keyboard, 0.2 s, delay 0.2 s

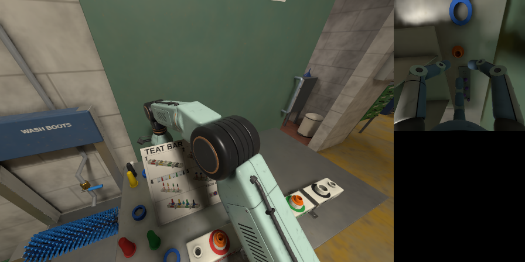R -156 472 466, 1 100 0, 23 0 97, 40, tips 0 -28 146, 24 14 146, -24 14 147. Base. Camera 574, 0 56 83, 100 0 0

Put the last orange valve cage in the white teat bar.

> f10 s1
